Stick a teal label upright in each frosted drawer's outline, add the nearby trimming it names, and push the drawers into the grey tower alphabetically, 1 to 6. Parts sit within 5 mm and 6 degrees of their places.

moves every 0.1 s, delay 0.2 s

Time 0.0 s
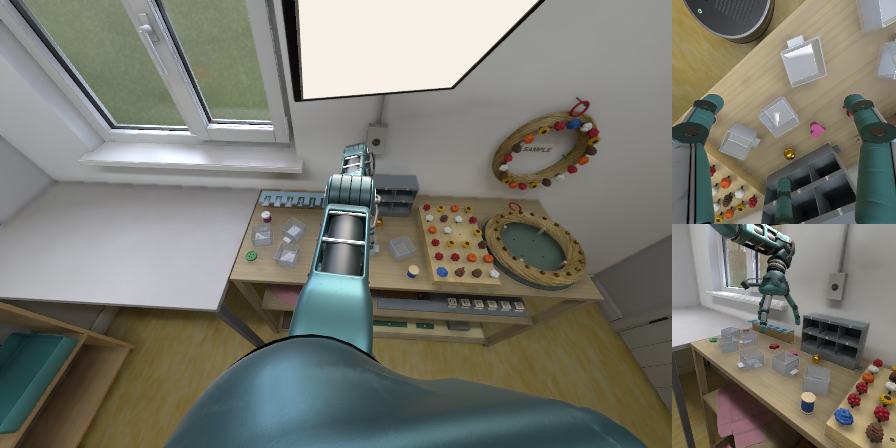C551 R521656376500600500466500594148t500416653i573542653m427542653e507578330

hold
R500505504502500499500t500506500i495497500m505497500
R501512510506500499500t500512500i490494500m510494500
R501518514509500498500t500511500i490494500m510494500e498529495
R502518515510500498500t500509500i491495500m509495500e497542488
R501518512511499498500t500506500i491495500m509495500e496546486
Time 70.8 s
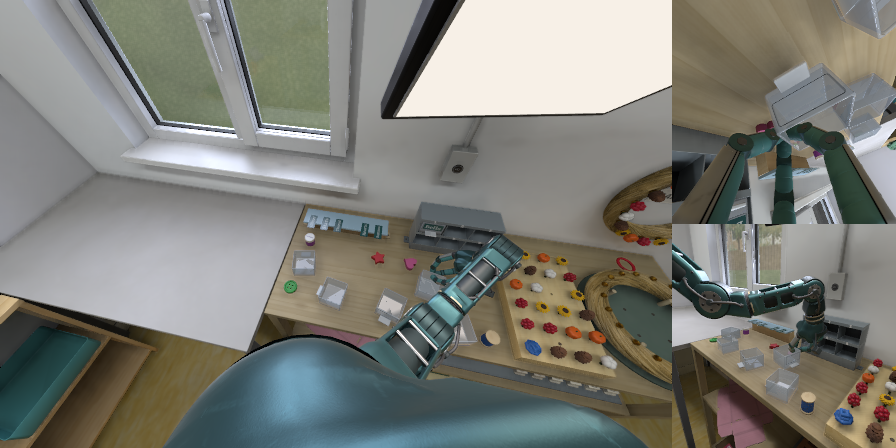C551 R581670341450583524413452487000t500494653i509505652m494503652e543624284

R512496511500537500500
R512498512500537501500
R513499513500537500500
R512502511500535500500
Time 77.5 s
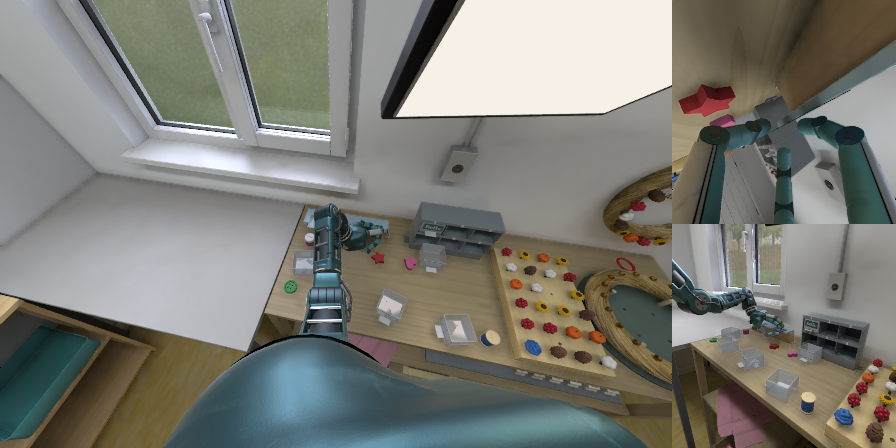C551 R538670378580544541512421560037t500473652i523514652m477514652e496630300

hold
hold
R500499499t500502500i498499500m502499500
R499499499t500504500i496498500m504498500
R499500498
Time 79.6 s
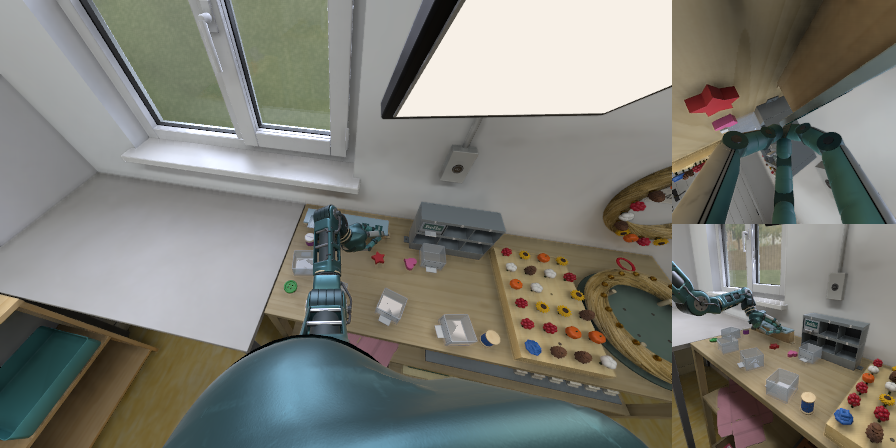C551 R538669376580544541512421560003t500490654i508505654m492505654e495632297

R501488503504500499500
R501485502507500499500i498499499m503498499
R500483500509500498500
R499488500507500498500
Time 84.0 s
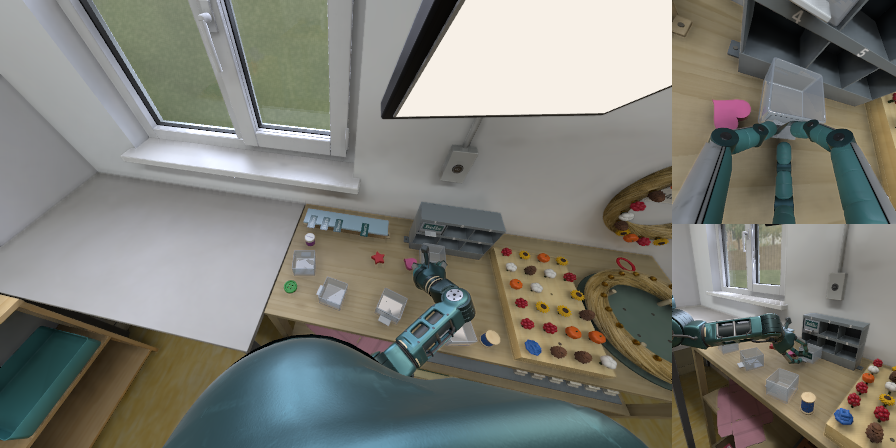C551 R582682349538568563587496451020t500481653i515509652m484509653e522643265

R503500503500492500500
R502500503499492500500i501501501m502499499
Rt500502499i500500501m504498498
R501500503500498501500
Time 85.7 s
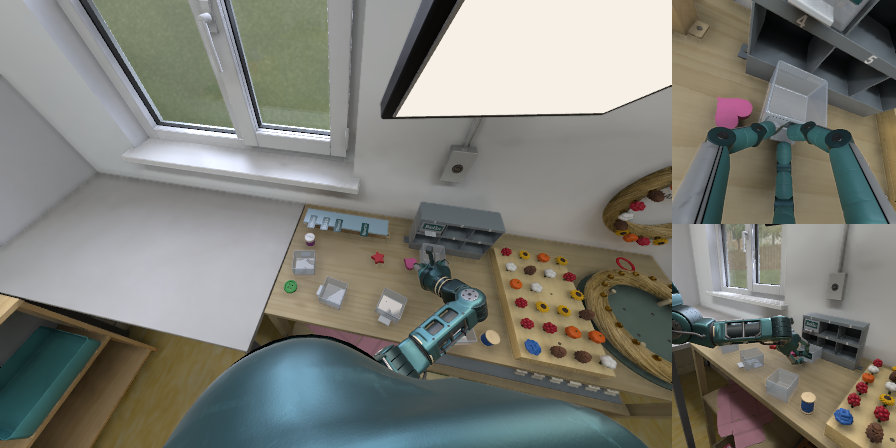C551 R583682350527569567592501462019t500479651i511507649m483510652e529640268

Rt500492502i518510506
R500499502500499501500i519511506
R500499503t500493501i520512506
Rt500499500i520512506
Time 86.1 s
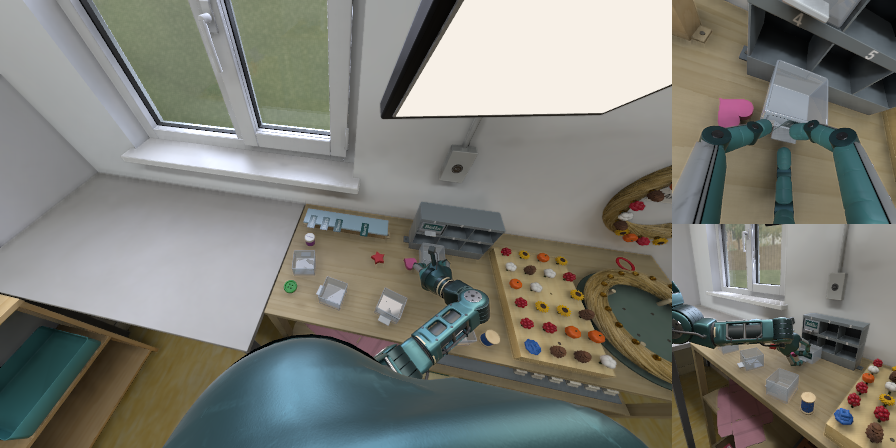C551 R582682350524570567592506461032t500472652i515509649m477513652e530639268

R502499504t500503500i521512506
R500498501i522513506
R498498497i522513506
R497498493500500497500i521512505
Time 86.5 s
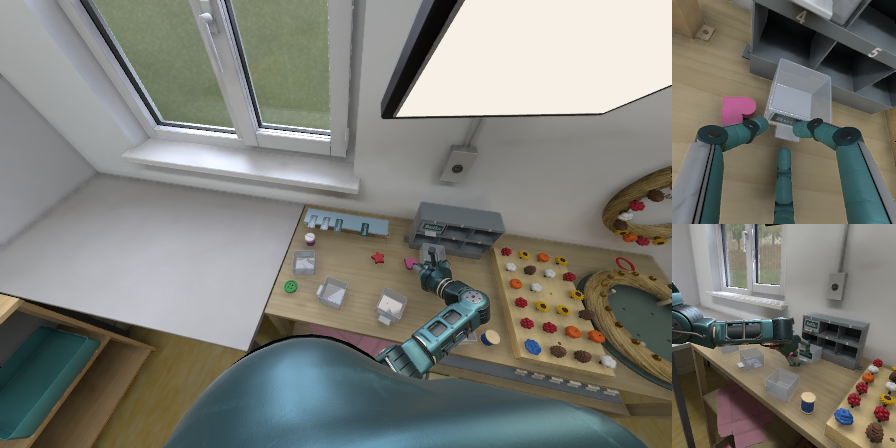C551 R582682349523570568592507462036t500471653i520512651m477513652e529639268

R497497490499500495500i518510504
R497495486499500495500i512507502
R497493484499500495500i504502501
R498495488i489494498
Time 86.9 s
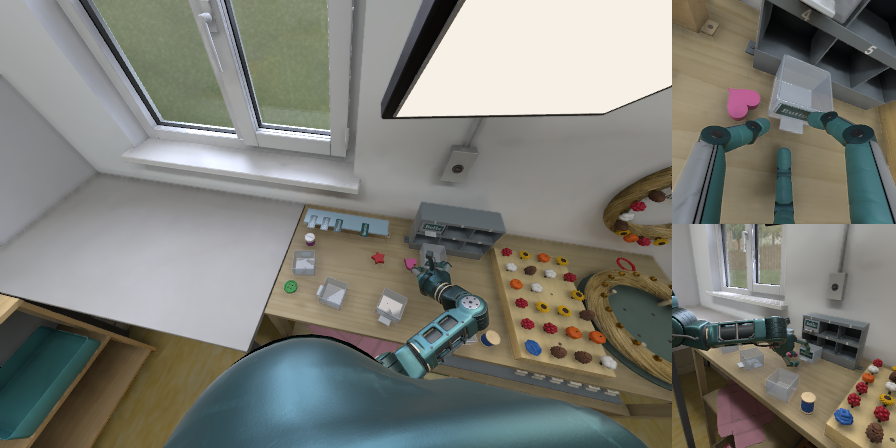C551 R580681344527569567592501462050t500472653i540523656m477513652e525642264

Ri485491497
R500499500i486492497
hold
R499499500t500497499i499499499m497502500
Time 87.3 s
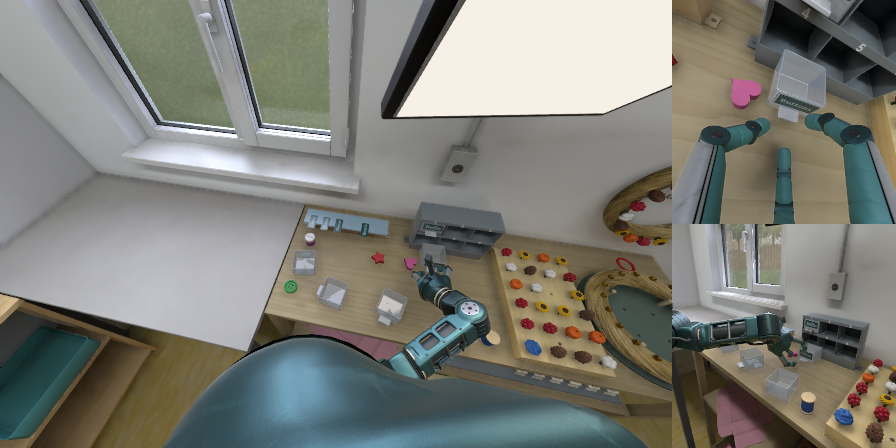C551 R580679341529569567592499462041t500472653i527516653m477513652e523643262

R496493496t500492499i506503499m492504500
R490486493t500489500i509505500m490506500
R479482493499500500500
R468480496497501501500
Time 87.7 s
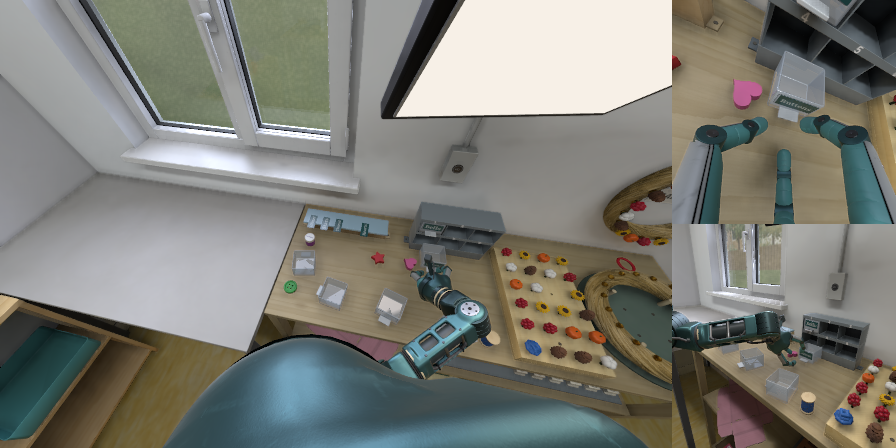C551 R578676340529569567592499462052t500465652i529517652m471517653e521644261

R457479498495503503500
R451478500493504505500
R446479500491505507500
R444483500490506508500
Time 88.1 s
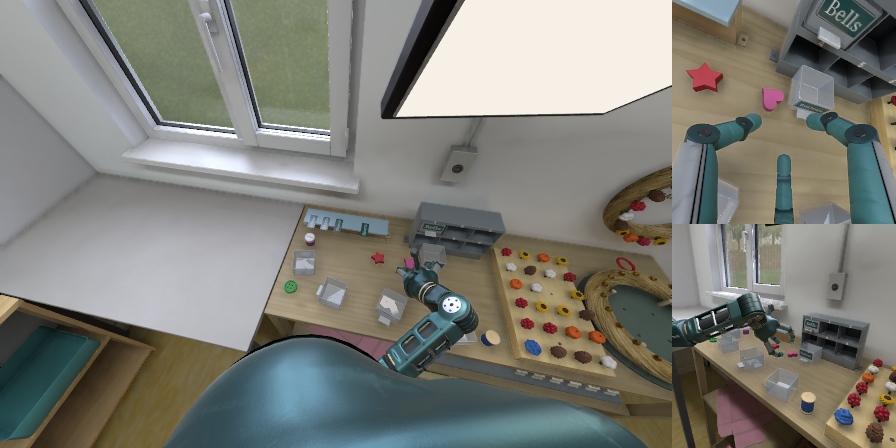C551 R564669338529573562591499459061t500461653i533519653m466519653e514646258

R443488501489506508500
R442493501488506509500
R442496500488507509500
R442498500489507509500
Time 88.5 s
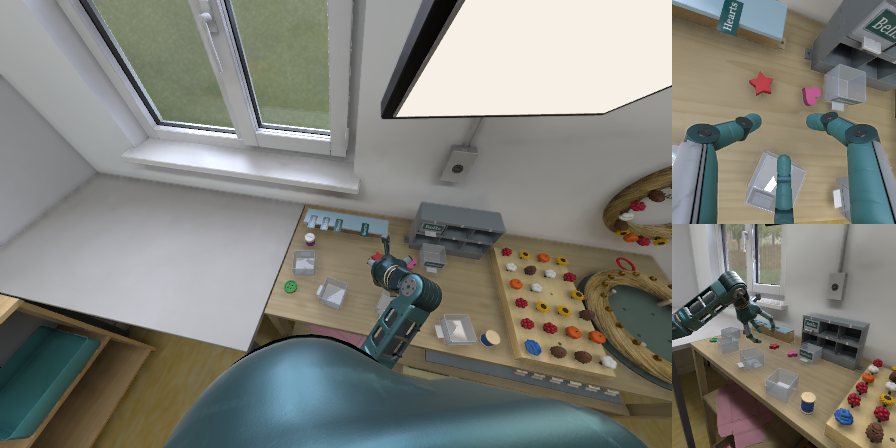C551 R537662338524586545587502450061t500461653i534519653m466520653e505648258

R442498500489507509500
R441498500489507509500
R442499500489506509500
R442501500488506509500
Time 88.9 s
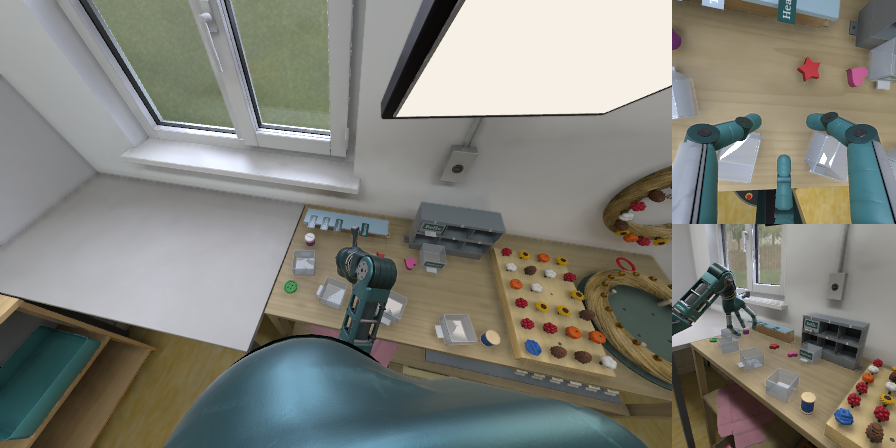C551 R515662337518594530581503442061t500461653i534519653m466520653e502648259

R442505500488507509500
R444510500489507508500
R449513500491505507500
R454515500492504507500
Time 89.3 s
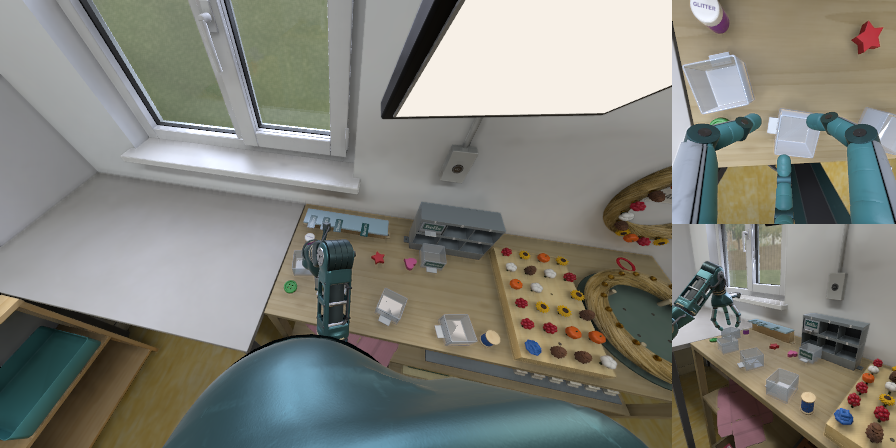C551 R487664336508599510574501433061t500461653i534519653m466520653e496646266

R460516500495503505500
R466515500497502503500
R472515499498501502500
R478514499
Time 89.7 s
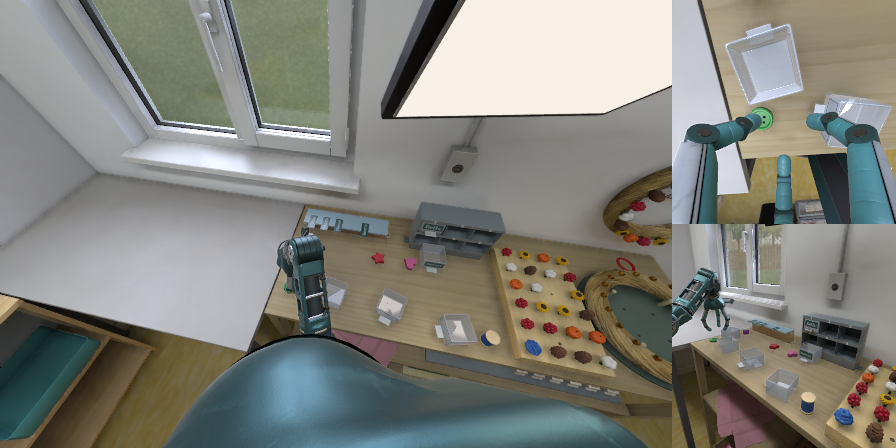C551 R469670336502600500571499429061t500461653i534519653m466520653e492646267

R487513499
R494512500
R498507500
hold
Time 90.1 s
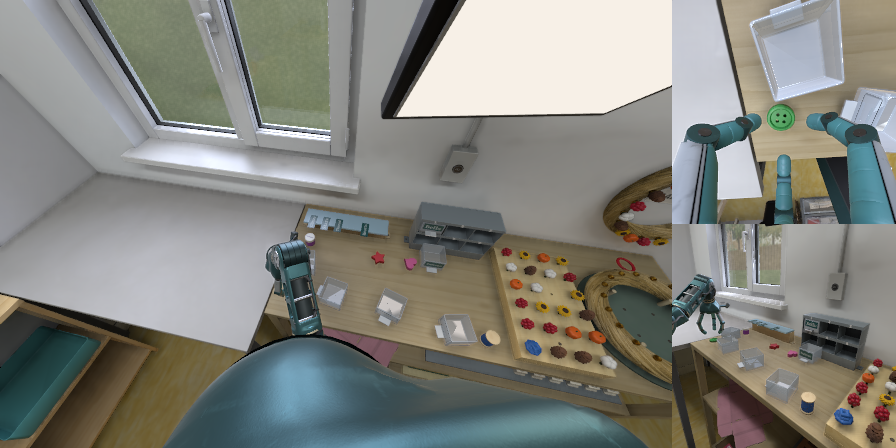C551 R462676336501600499570499429061t500461653i534519653m466520653e491646266

hold
R499507501500500501500
R499515502
R500518501
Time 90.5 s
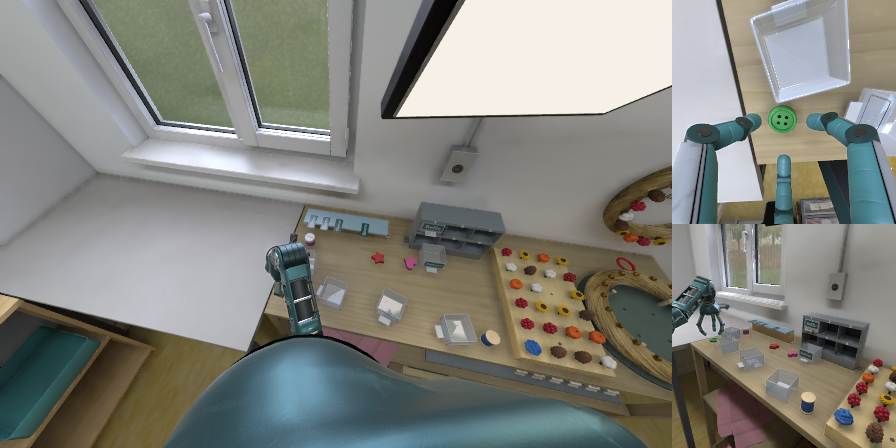C551 R462678336500600500570500429061t500461653i534519653m466520653e491646265

R500517500501500500500
R500515500
R500511500
hold
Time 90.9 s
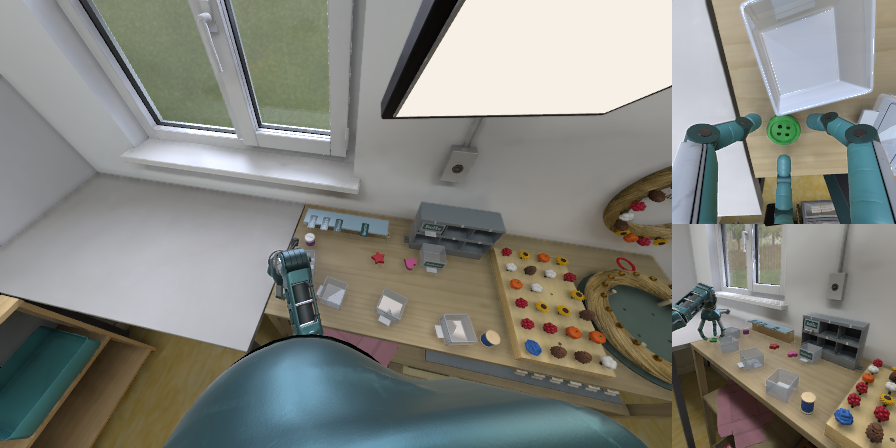C551 R462684336500600500570500429061t500461653i534519653m466520653e492647264

hold
R500500500
hold
Rt500504500i497498500m503498500
Rt500509500i492496500m507496500
Rt500513500i489494500m511494500
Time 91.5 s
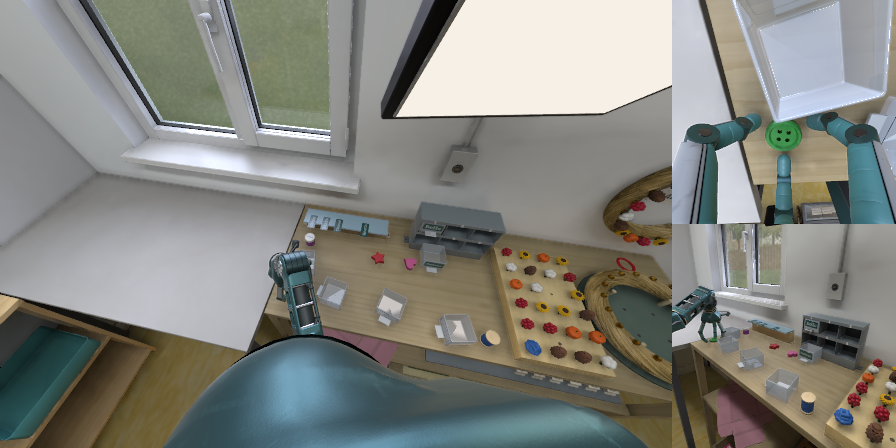C551 R462686336500600500570500429061t500461653i534519653m466520653e492647263

Rt500512500i489494500m511494500
Rt500503499i496498499m504498499
Rt500506497i493496496m508495496
Rt500510495i488493494m513492494
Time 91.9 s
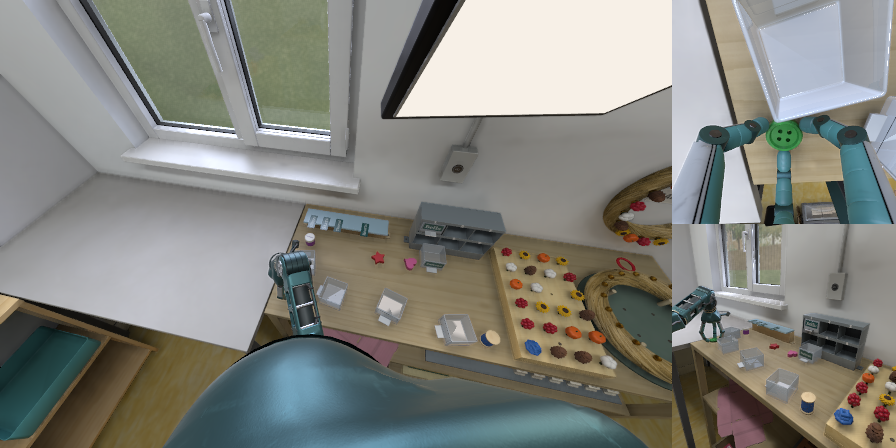C551 R462686336500600500570500429042t500472654i525515653m474515654e492647263

Rt500511496i487492494m514492494
hold
hold
R501490499
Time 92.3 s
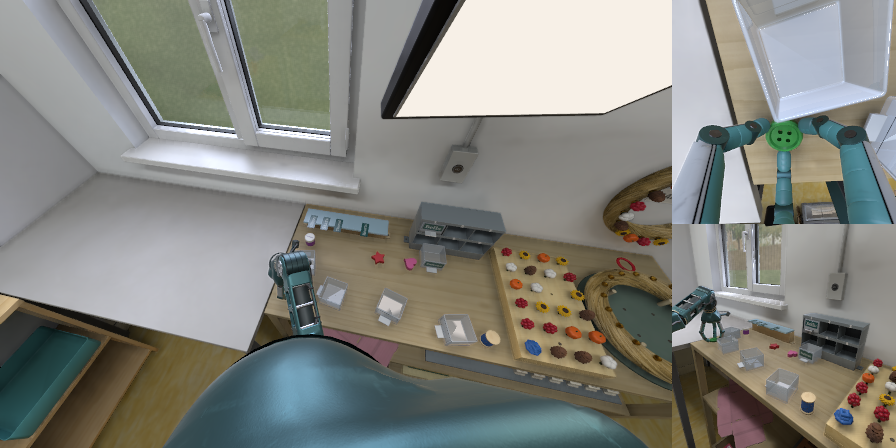C551 R462686336500600500570500429041t500472652i524514652m474515652e492647262

R504480498499499500500i488493495
R513473497500496498500
R524470497503492495500
R534471499509485489500
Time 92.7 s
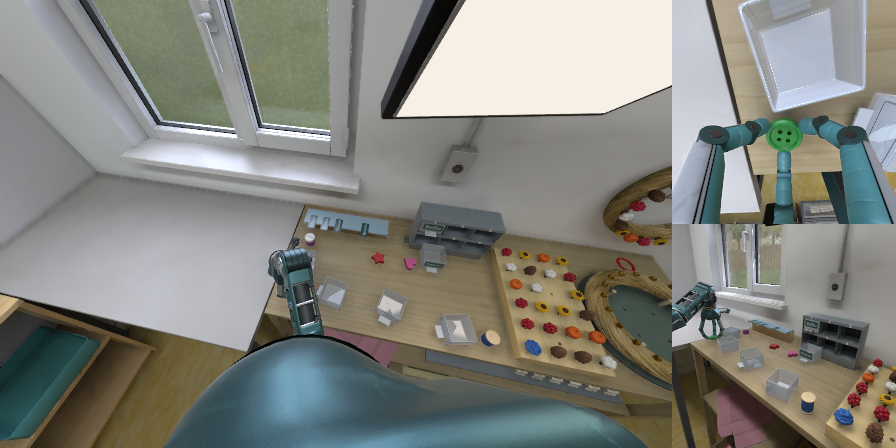C551 R464679335501600500572500431041t500472652i524514652m474515652e492647264

R537476500514480483500
R534482501517478479500
R529486502517478478500
R526488504516478478500
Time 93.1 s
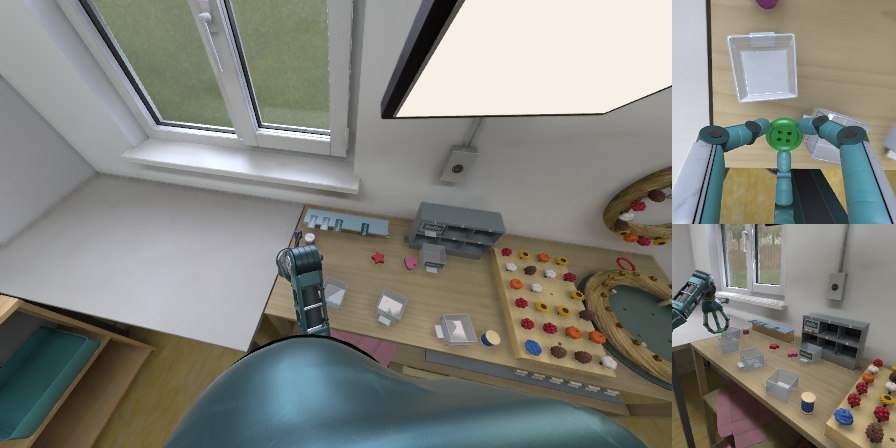C551 R477670336516597518585495448041t500472652i524514652m474515652e493647262

R525490504515478477500
R525492504515477476500
R526493503514477475500
R527494503513477474500
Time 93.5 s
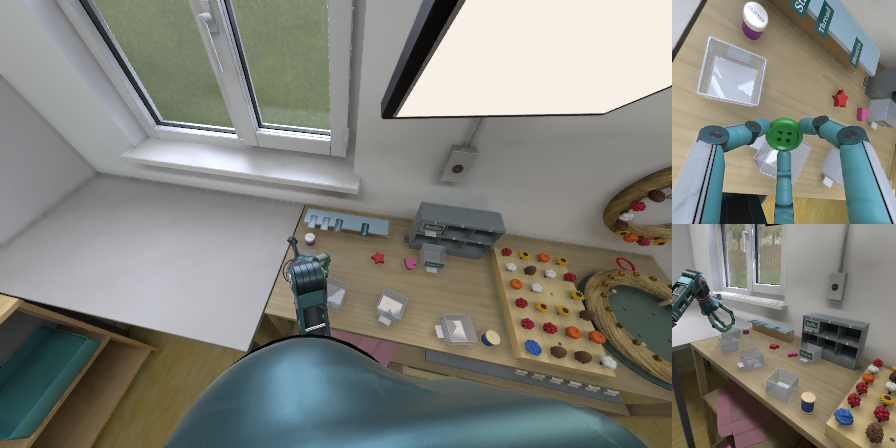C551 R491664338536577552593471478040t500472652i524514652m474515652e496649249

R527495503511477473500
R527496503510476472500
R528497503509476472500
R529497502508476472500
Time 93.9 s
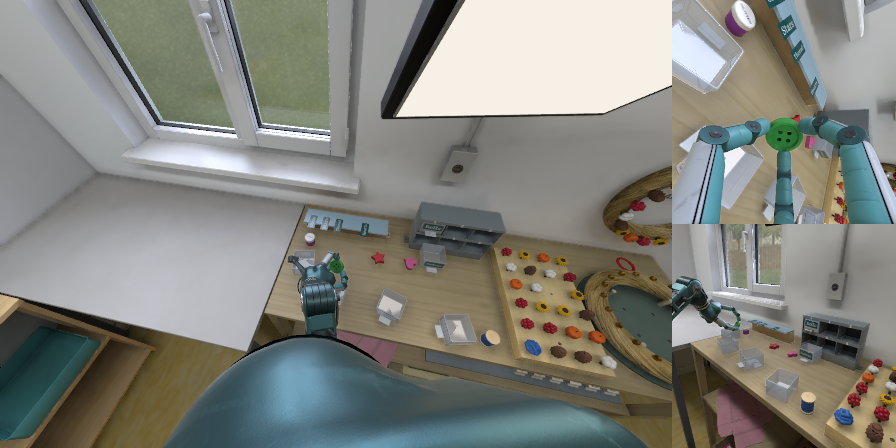C551 R503661341539551576579439500040t500472652i524514652m474515652e497648236

R528497502507476471500
R528497502506476470500
R529497502505475469500
R530497503504475468500
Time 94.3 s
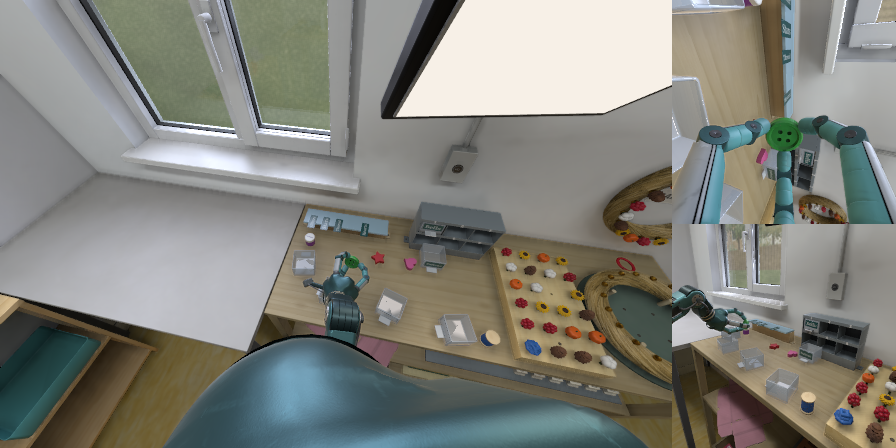C551 R515659342525528593545412514040t500472652i524514652m474515652e493647230

R530497503503476468500
R530496503501477467500
R529496503500477467500
R529497503498477467500
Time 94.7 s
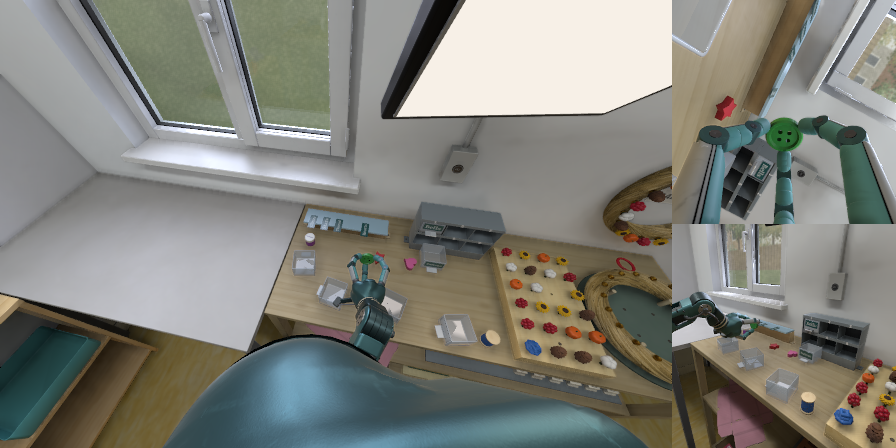C551 R525658343504517598501401517040t500472652i524514652m474515652e490647234

R530497503496477467500
R529496504494477467500
R529496504493478468500
R528496503492479469500
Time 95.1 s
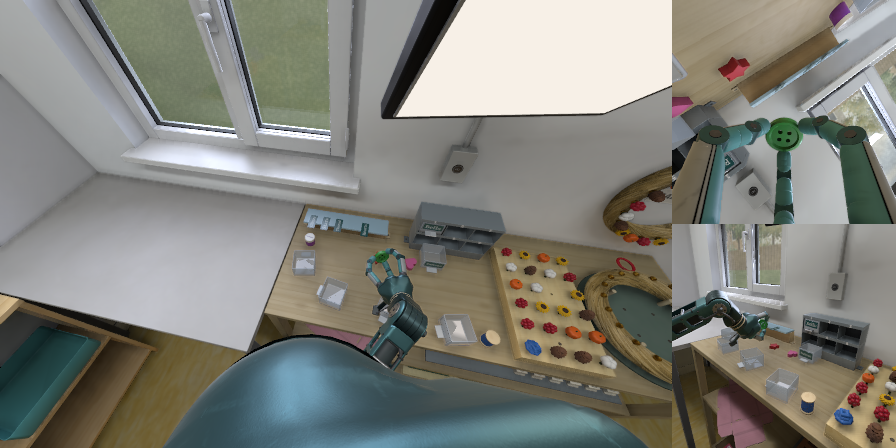C551 R539656344477527594444418510040t500472652i524514652m474515652e499649248

R527497503491479469500
R526498503489479469500m513491494
R526499503488480470500
R526501503487481471500
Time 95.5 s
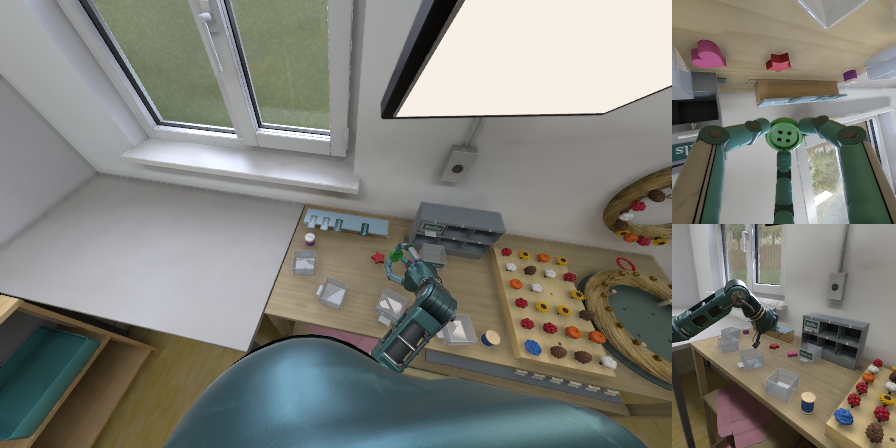C551 R551656346467551579413452495040t500472652i524514652m474515652e510647259

R525502504486481472500m513491494
R525503504485481472500m513491494
R526504504484482472500m513491494
R528507504483483473500m513491494
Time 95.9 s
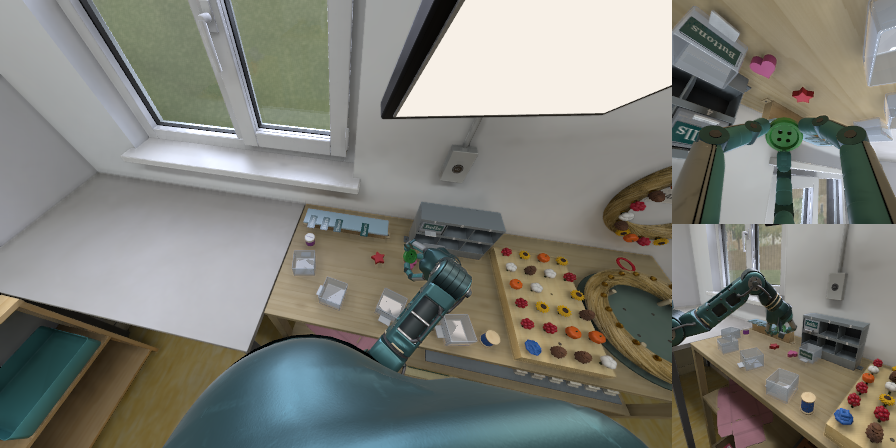C551 R562657347475578558404488474040t500472652i524514652m474515652e519643268

R531508505483484475500m513491494
R536511507485486478500m513491494
R538513511488489482500m513491494
R531513517493494489500m513491494
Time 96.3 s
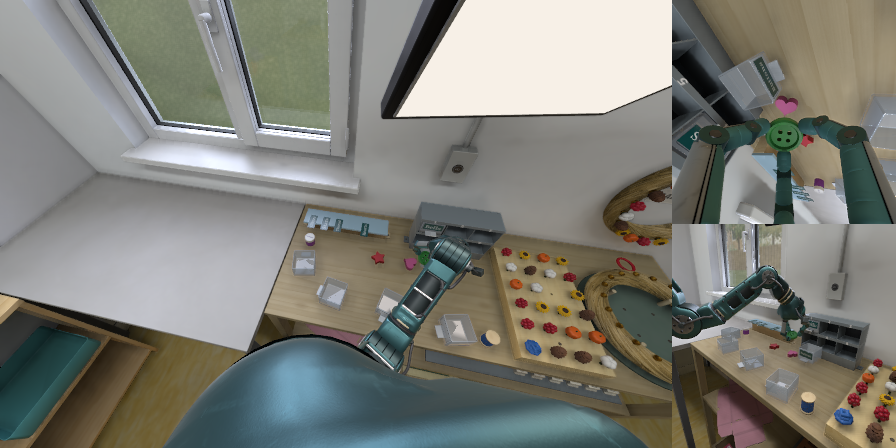C551 R576661348496594533413513452040t500472652i524514652m474515652e524638277

R521513523497498495500m513491494
R512514523500499498500m512491494
R505514519501500499500m512491494
R502512513m512491495
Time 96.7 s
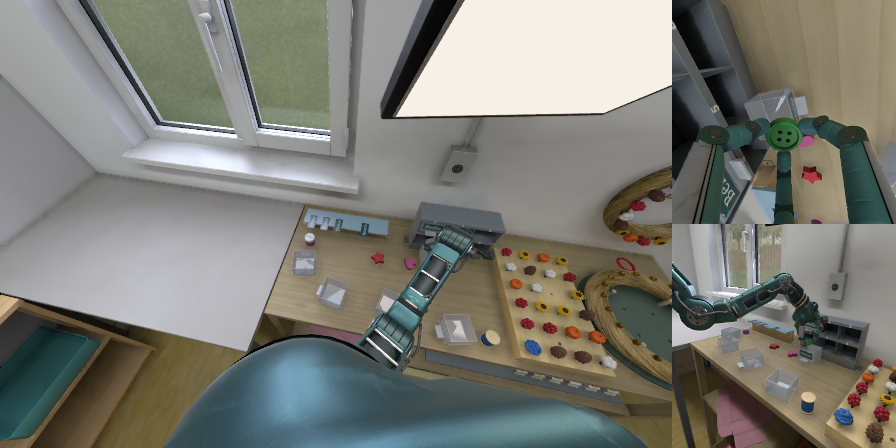C551 R586667357504597526418518445040t500472652i524514652m474515652e529633284

R501509508m512491495
R500505504m512491495
Rm512491495
Rm512491495
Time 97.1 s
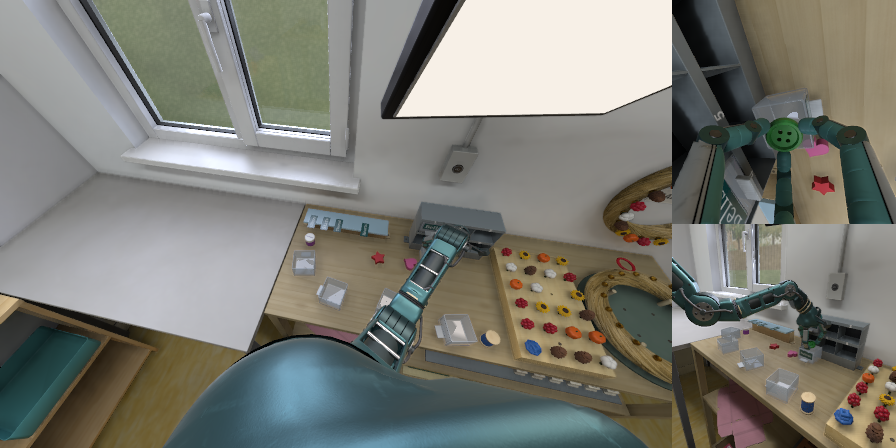C551 R587671361505596526418519446040t500472652i524514652m474515652e529632286

Rm512491495
Rt500508497i491495497m509493496
Rt500503499i497498499m503498499
Rt500499500i501500500m499500500
Rt500499500i501501500
Rt500498500i502501500m499501500
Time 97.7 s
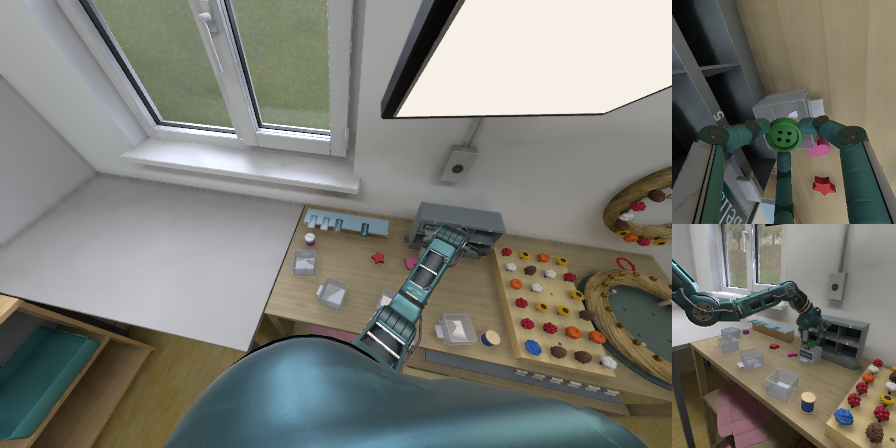C551 R587671361505596527418519446043t500471652i526515652m473516652e529632286

Rt500498500i502501500m498501500
Rt500497500i502501500m497501500
Rt500497500m498501500
Rt500497500i502501500m499500500
hold
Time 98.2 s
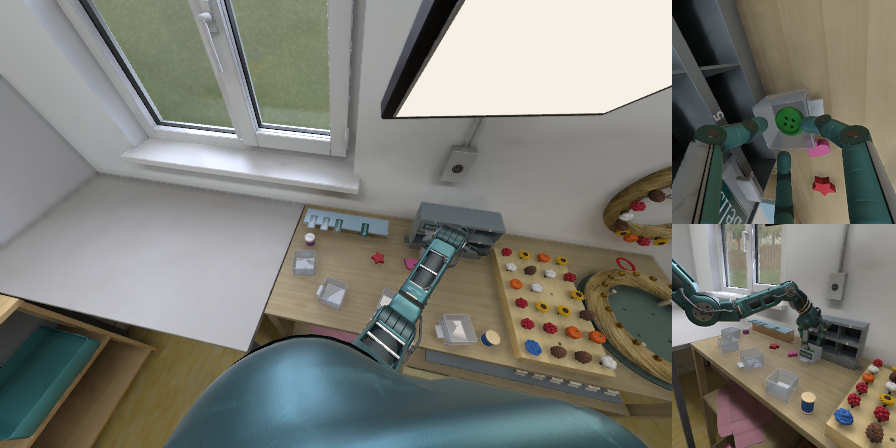C551 R587671361505596527418519446048t500468652i528516652m471517652e529632286

hold
hold
R498493495501502500500t500503500i498499500m501499500
R496487490503505501500t500508500i493496500m506496500
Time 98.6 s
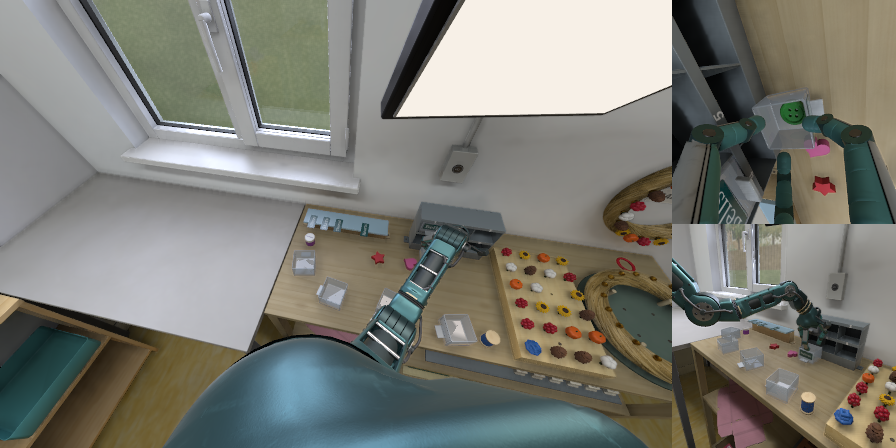C551 R587671361505596527418519446051t500466652i529517652m470517652e529632286

R493485491506512505500t500512500i490494500m509495500
R490487495510519508500t500512500i490494500m509495500
R487494498512524509500t500505500i496498500m508495500
R485501499513526510500t500504500i496498500m504498500
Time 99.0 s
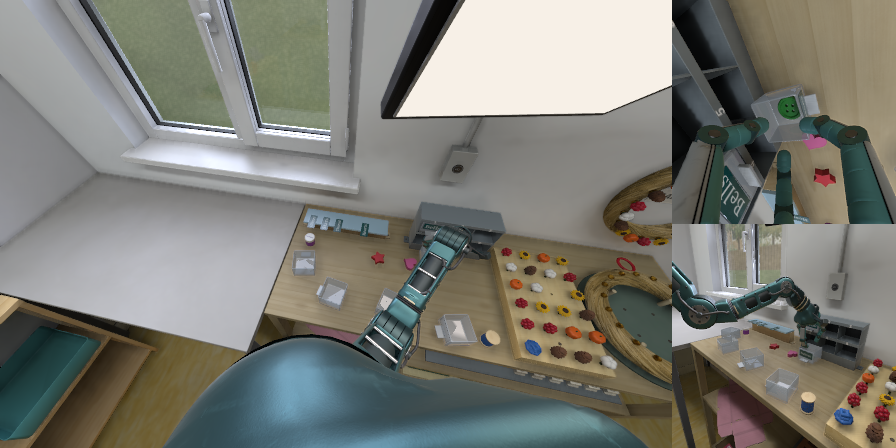C551 R585666358504594533411518458035t500475652i522513652m476514652e526635283

R486506500512524509500m503498500
R488509499511522508500t500504499i495497499m502499499
R491509499509518507500t500501500i499499500m501499500
R494509500507515506500
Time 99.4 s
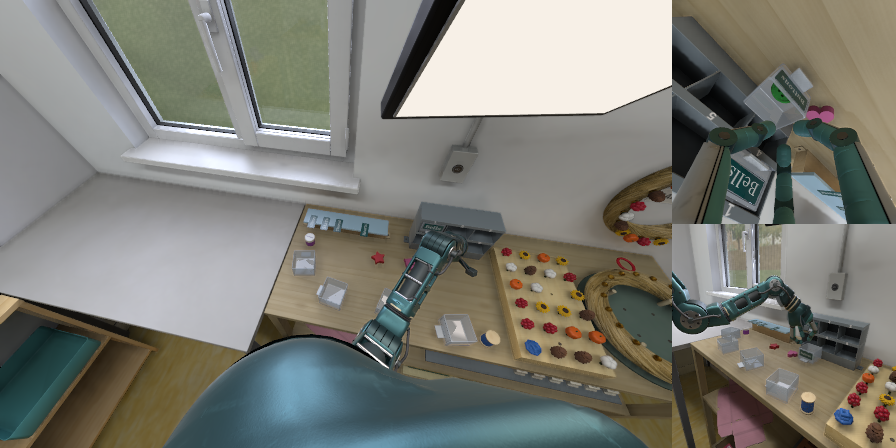C551 R579666358506588548401510495024t500481652i518510652m482510652e520639278

R495510500505511504500
R496510500504507503500t500499500
R497506500502504502500
hold
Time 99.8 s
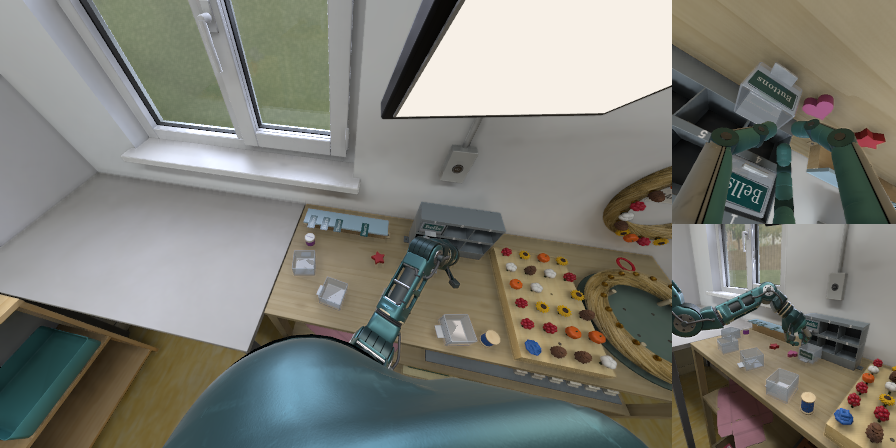C551 R577671358510583554401502516022t500481652i517510652m483510652e517641276

hold
hold
R500508504500499500500
R500516507
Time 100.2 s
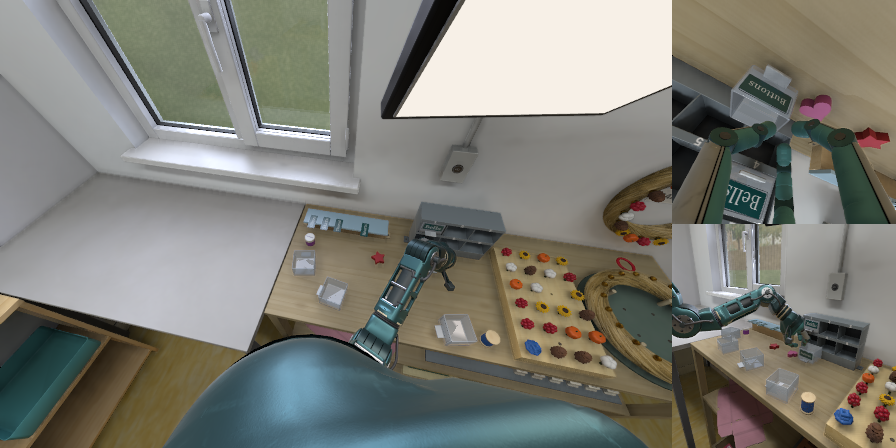C551 R576671358510583555402500518022t500481652i517510652m483510652e517641276

R500517507500499500500
R501513505
R501507503
R500503501
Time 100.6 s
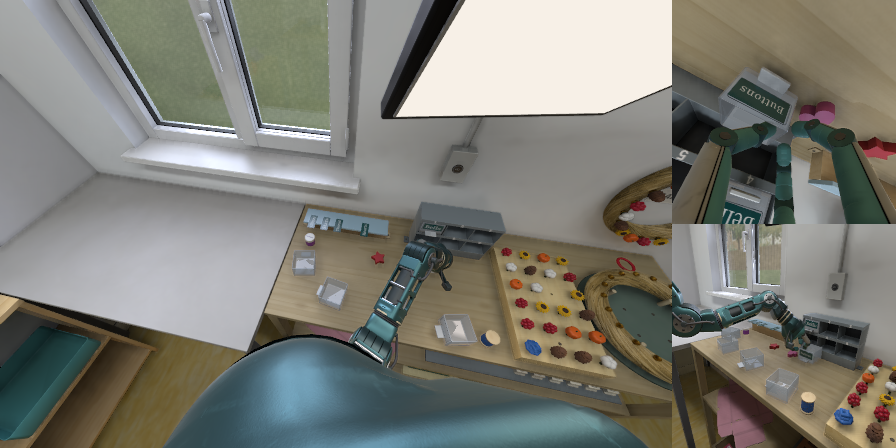C551 R576678360509583555401500517022t500481652i517510652m483510652e517640277

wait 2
Rt500503500i498499500m502499500
Rt500505500i496498500m504498500
hold
Rt500505500i496498500m504498500
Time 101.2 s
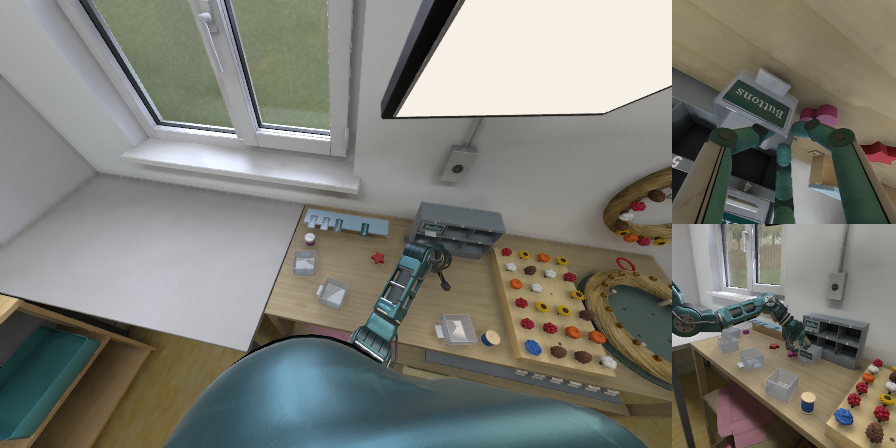C551 R576678361509583555401500517021t500482652i516509652m484509652e517640277

Rt500505500i496497500m504498500
Rt500505500i496498500m504498500
Rt500505500i495497500m504498500
Rt500499500i495497500m504498500
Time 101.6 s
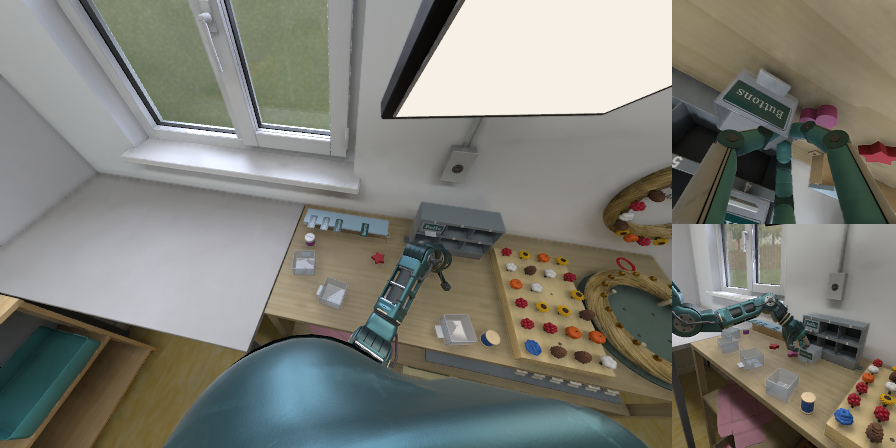C551 R576678361509583555401500517011t500487653i512507653m487507652e517640277

Rt500499499i494497499m501500500
Rt500502499m501499500
Rt500512495i488493492m511494493
Rt500521490i479488484m521488485
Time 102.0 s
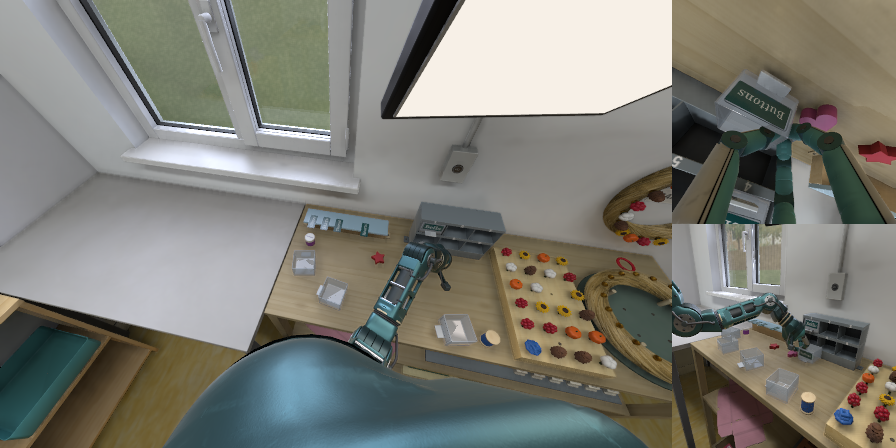C551 R577678361509583555401500517006t500487653i509505654m490506653e517640277

R500498499t500526484i472484476m527485478
R500492493m525486480
R502484488i474485478m523486481
R508474485502500500500
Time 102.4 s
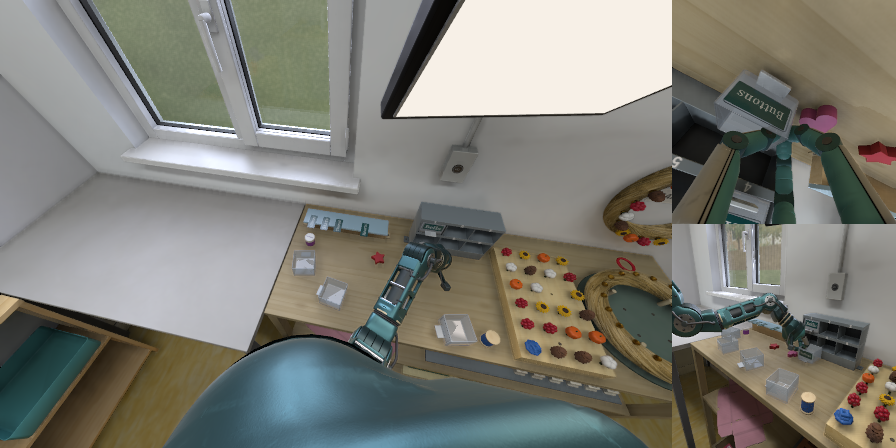C551 R576678360509583555401500517000t500490653i506503652m494503651e517641276

R515465485503501499500
R517463488504502499500
R516464494505501499500
R515469497504501499500
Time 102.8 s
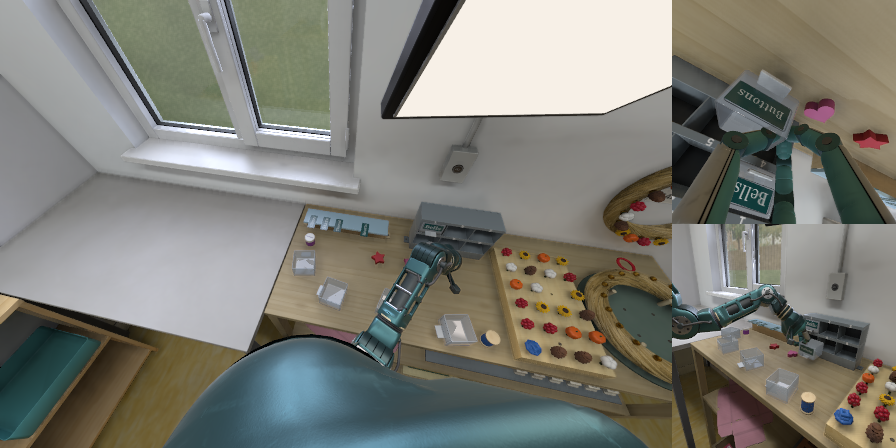C551 R581666354511581558402500518000t500490653i506503652m494503650e519641275

R513474498
R510481502501500500500
R507488505
R504494504
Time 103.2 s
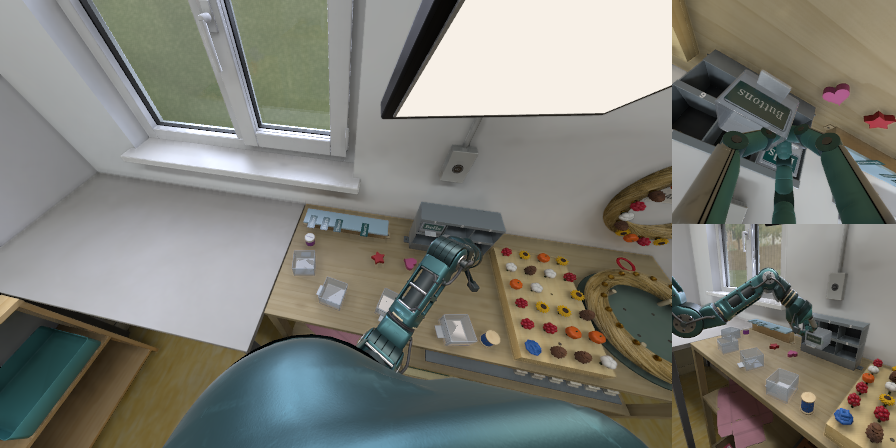C551 R587654353512578561402500519000t500490653i506503652m494503650e524638277

hold
R500499500
Ri475484478m523487482
R500499500501501499500
